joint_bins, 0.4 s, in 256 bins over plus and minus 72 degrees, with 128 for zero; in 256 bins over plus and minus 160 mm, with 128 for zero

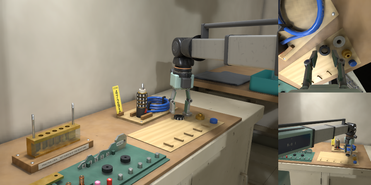R joints 32 84 172 171 0 -84 5, 726 -423 40, 0 0 -100, -60 -80 0, 45. Torso joints 600. Base. Camera 159 579 412, 58 -77 -27, -79 -61 4

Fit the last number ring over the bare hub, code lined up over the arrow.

128 126 128 128 128 130 128 120 128 128 128 128
